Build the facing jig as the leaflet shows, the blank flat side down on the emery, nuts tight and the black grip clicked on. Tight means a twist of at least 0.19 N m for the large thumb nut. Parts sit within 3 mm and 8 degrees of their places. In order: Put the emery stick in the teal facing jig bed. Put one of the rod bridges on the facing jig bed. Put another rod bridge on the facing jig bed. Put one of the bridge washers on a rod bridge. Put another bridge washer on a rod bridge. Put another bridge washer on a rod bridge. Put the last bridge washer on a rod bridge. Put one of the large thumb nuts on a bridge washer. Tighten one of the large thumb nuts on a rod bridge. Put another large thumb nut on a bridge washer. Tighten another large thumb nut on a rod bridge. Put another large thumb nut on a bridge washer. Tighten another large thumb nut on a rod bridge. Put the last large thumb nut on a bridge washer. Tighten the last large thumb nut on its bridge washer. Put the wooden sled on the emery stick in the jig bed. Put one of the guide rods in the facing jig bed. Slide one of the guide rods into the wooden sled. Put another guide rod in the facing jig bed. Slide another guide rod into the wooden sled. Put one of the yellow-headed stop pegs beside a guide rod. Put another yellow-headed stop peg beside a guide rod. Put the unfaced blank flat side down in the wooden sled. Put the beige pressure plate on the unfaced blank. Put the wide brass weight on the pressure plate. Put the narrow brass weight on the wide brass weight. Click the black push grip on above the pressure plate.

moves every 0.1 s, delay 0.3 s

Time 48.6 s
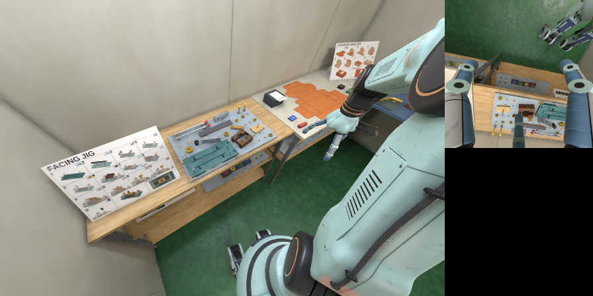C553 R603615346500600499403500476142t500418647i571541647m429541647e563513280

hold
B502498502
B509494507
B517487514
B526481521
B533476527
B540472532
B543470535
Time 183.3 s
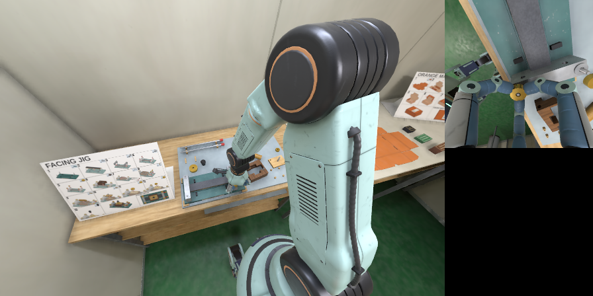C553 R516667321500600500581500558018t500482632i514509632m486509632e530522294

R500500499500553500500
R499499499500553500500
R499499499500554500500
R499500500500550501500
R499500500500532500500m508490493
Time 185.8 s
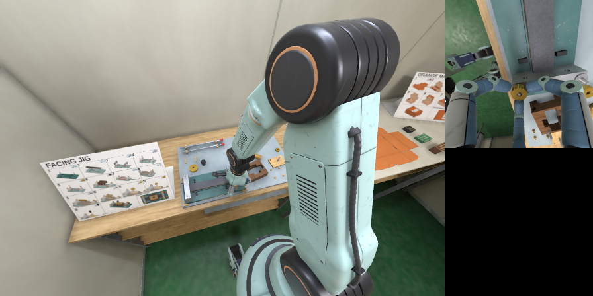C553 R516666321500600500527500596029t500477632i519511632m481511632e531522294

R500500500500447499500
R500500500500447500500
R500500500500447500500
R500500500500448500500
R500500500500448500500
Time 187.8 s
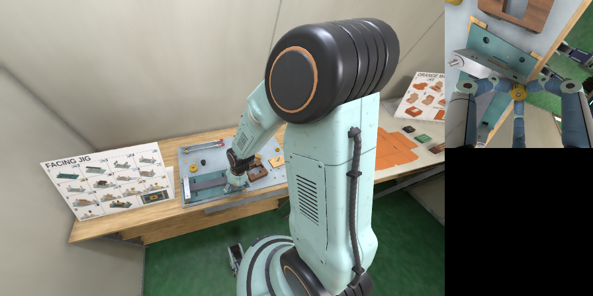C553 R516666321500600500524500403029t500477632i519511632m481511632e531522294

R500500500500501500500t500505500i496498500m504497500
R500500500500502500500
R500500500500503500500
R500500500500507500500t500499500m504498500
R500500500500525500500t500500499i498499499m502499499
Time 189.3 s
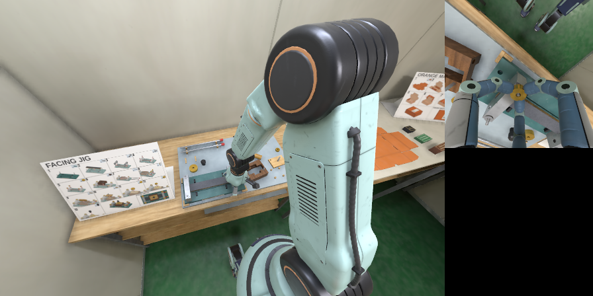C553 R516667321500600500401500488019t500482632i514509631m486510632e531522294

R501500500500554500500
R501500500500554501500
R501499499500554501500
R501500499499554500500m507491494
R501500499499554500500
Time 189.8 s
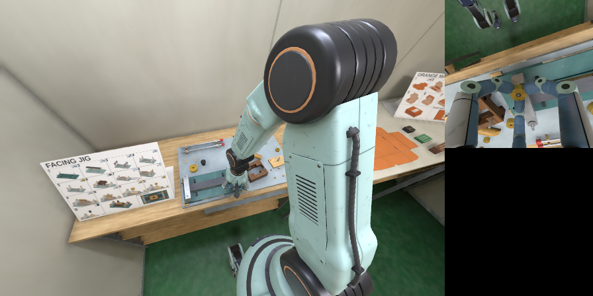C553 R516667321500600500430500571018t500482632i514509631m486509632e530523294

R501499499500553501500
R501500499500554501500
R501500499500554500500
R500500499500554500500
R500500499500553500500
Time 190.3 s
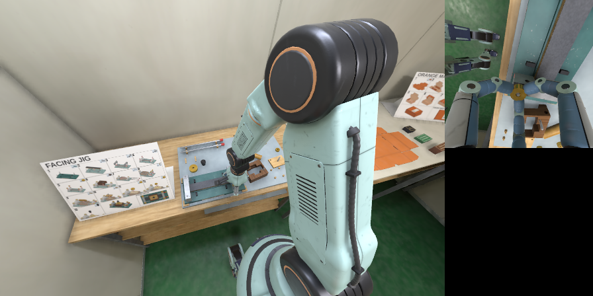C553 R516667321500600500534500594018t500482632i514509631m486509632e531523294

R500499499500554500500
R500500499500553500500
R500500499500553500500
R499499499500554500500
R499500500500553500500
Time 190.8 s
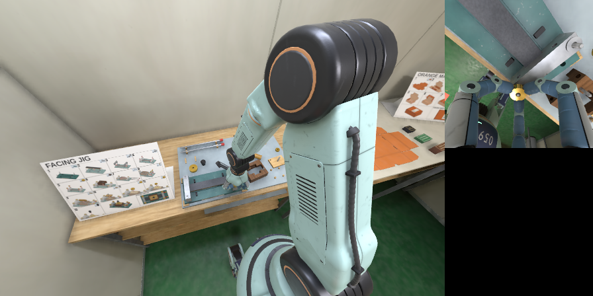C553 R516667321500600500595500532018t500482632i514509631m485509632e530523294

R499500500500553500500
R499499500500550500500t500507496i494495495m507491493
R499500500500531500500
hold
hold
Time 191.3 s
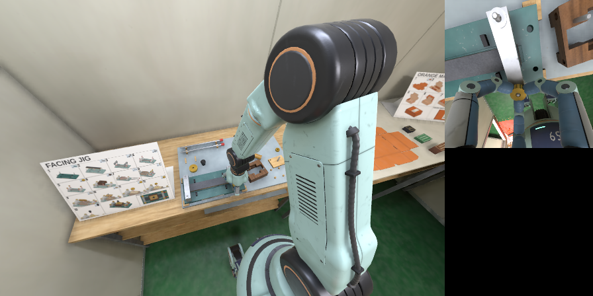C553 R516667321500600499578500438018t500482632i514509631m485509632e530523294

hold
R499499501500498500500t500503498i497497498m504495497
R499499501500496500500t500499500i499500500m501500500
R500500501501491500500t500498500i502501500m498501500
R499500500501483500500t500497500i503501500m497502500
R499500500500468500500
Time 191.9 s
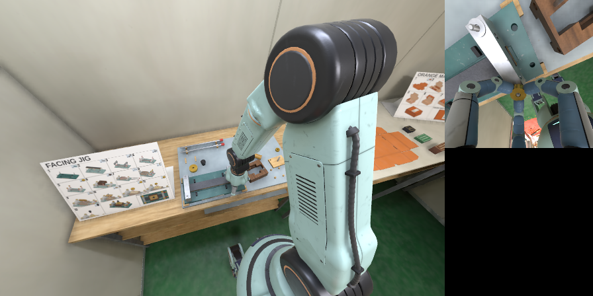C553 R516667321500600499573500432020t500481632i514509632m485509632e530523294

R500500500500456499500
R500500500500450499500
R500500500500448500500i501501500m499500500
R500500500500449500500i502501500
R500500500500449500500
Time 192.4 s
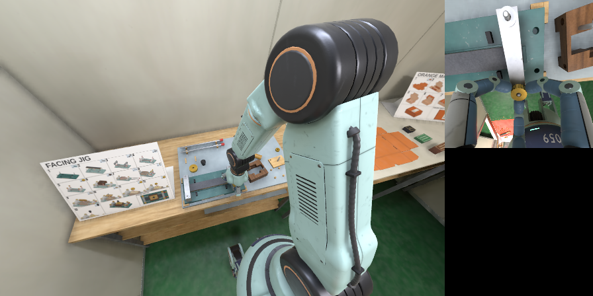C553 R516667321500600500599500490026t500478632i517510632m482511632e530523294

R500500500500448500500t500499501i501500501
R500500500500449500500
R500500500500449499500m499501501
R500500500500448499500m499501500
R500500500500449500500
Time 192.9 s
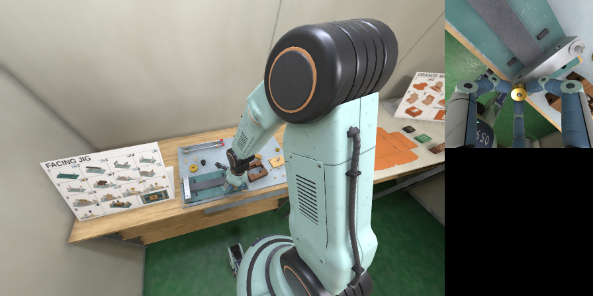C553 R516667321500600500565500576028t500478632i519511632m481510632e531523294

R500500500500448500500
R500500500500448500500
R500500500500449500500
R500500500500449500500
R500500500500448499500
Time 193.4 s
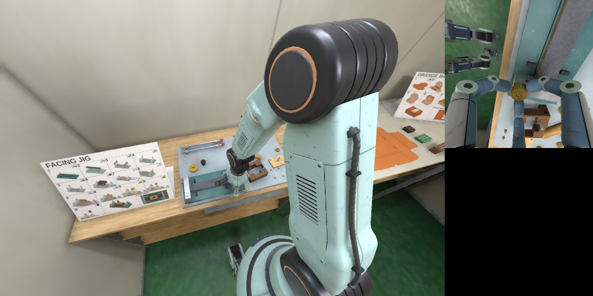C553 R515667321500600500473500596029t500477633i519511633m481511632e530523294

R500500500500449499500
R500500500500449500500
R500500500500448500500
R500500500500449500500
R500500500500448500500
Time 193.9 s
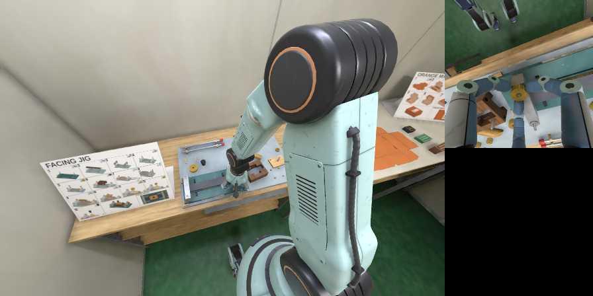C553 R516667321500600500409500541029t500477633i519511633m481511632e531523294

R500500500501449499500
R500500500501448499500
R500500500500452500500
R501500500500471500500
R500500500500490500500
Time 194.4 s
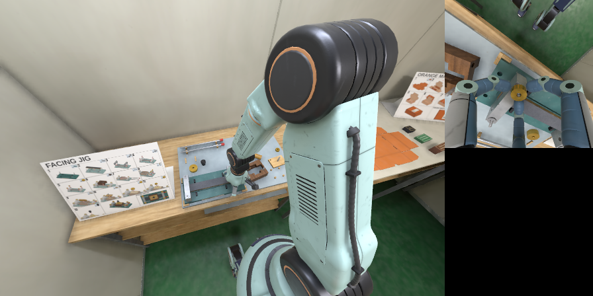C553 R515667321500600500415500448029t500477633i519511633m481511632e530523294

R500500500
R500500500500500500500
hold
Rt500505500i496497500m504498500
R500500500500501500500
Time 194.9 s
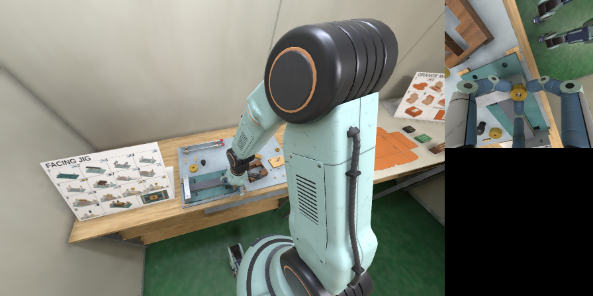C553 R516667321500600500438500421029t500477633i519511633m481511632e530523294

R499500500500503500500t500505500i496498500m504498500
R499500500500504500500t500504500i499500500m504498500
R500500501500507500500t500502498i496498497m503498498
R500500500500524500500t500507495i489494493m509494494
R500500500500543500500t500508494i486492490m511492491
R500500500500552500500t500509494m511492491
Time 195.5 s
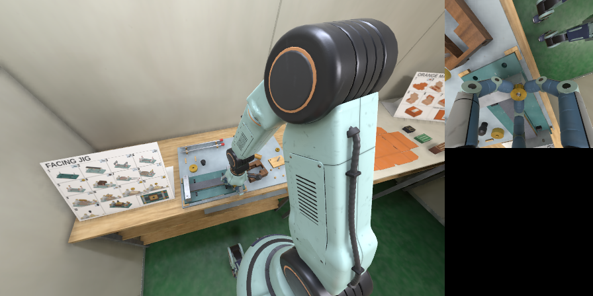C553 R515667321500600500433500426021t500482633i517509633m485510633e530523294

R500500500500554500500t500509493i486492489m512491490
R500499500500555501500t500511492i485491488m514491489
R500499500500554501500i484491488m514490489
R500499500500554500500t500511493
R500499500500554500500
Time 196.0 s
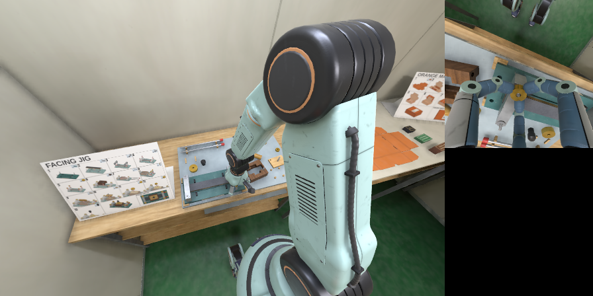C553 R515667321500600500400500508018t500483632i514508632m486509631e530523294

R500499500500555501500
R501499500500554501500
R501499500500554501500
R500499500500554500500
R500499499500554500500
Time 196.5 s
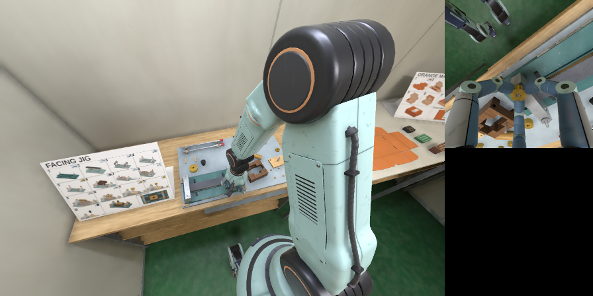C553 R516667321500600500464500593018t500483631i514508632m486509631e530523295

R500499499500554501500
R500499499500554501500
R500499499500551500500
R500499500500537500500
R500499500500523500500
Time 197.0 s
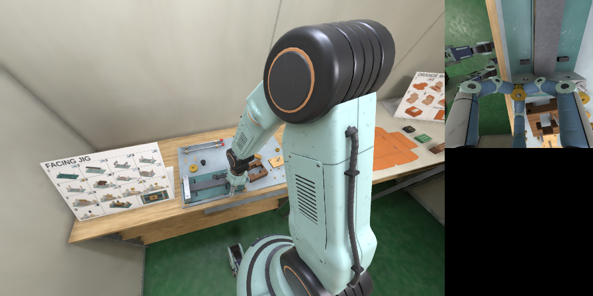C553 R515667321500600500552500585018t500483631i514508632m486510631e530523295

R499499500500516500500m512488489
R499499500500515500500
R499499500500515500500
R499499500500515500500
R499499500500514500500
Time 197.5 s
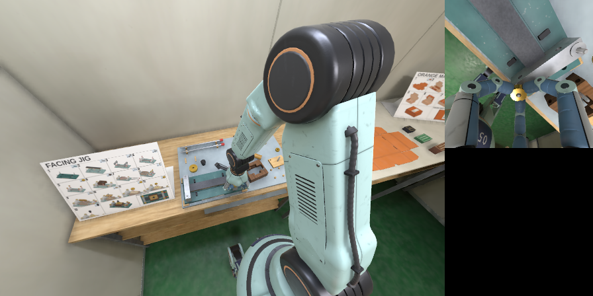C553 R516667321500600500586500552018t500483631i515507632m487510631e530523295

R499499500500514500500m511486489
R499499500500515500500
R499499500500515500500
R499499501501515500500i481496488m510484489
R500499501501515500500
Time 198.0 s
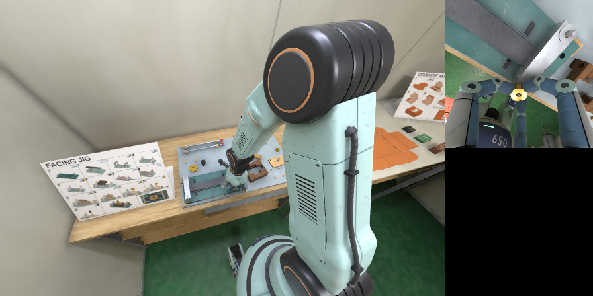C553 R516667321500600499597500524018t500483632i517505632m488511631e530523295

R500499501500515500500
R500499500500515500500
R500499500500515500500
R500499500500515500500i481499488
R500499500500515500500
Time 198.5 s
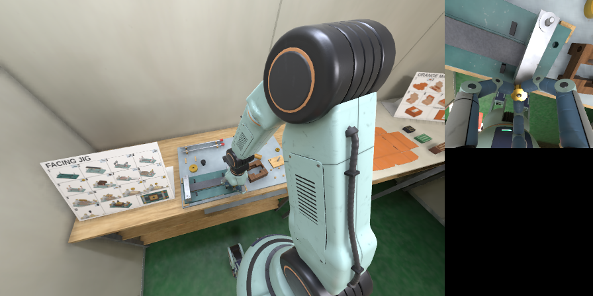C553 R515667321500600500600500500017t500483631i516503631m485508631e530523294

R500499499500515500500
R500499499500515500500i480501489
R500499499500514500500
R500499499500509500500i479503489m511483489
hold
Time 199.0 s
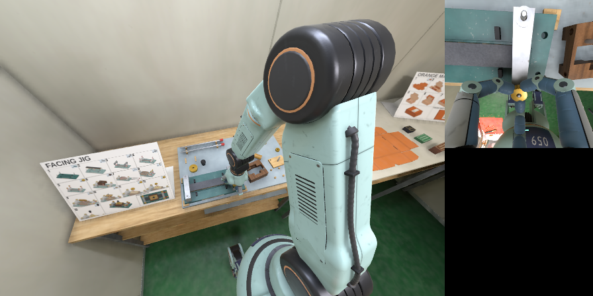C553 R515667321500600500596500473017t500484631i516502631m487511631e530523294

Ri479505488m510482488
hold
R500499499500502500500i478506488m509481488
R500499499500507500500
R500499499500513500500
R500499499500516500500i478507487m509479487
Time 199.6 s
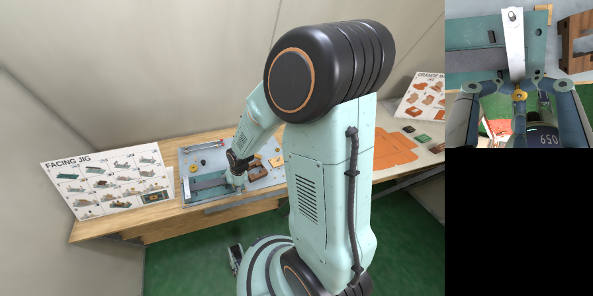C553 R515667321500600500594500465017t500484631i516501631m487512631e530523294

R500499499500515500500
R500500499500510500500
hold
hold
Rt500507495i483504491m509484490
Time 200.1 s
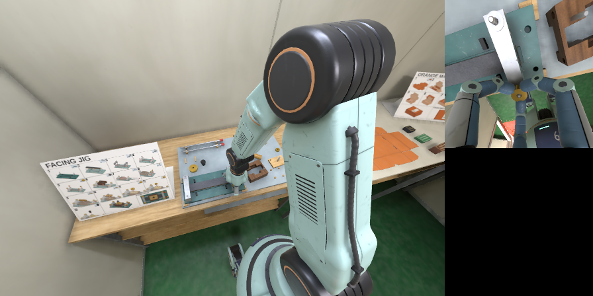C553 R515667321500600500584500446017t500484631i516501631m486512631e530523295

Rt500502499i495500498m503495498
Rt500499500i501501500m499500500
R500499499t500497500i502502500m497501500
Rt500495500i503503500m496502500
hold
Rt500498500m498501500
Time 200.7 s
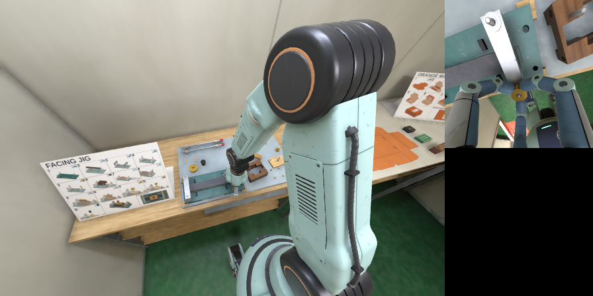C553 R515667321500600500583500445020t500483631i518501632m486513632e530523294

Ri501501500m500499500
Rm500499500
R500496500i501501500
R501491500500499500500t500499501i500504501m499499501
R504485503500495500500i500506501m498499501
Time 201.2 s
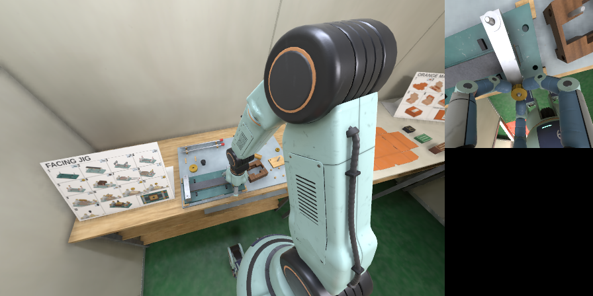C553 R515667321500600500583500444027t500479631i521504632m483513632e530523294

R509483508500490500500i499506501m498499501
R518487518500478500500m499499500
R528495526500467500500i500502500m499499500
R535500531500460499500
R538503535500455499500
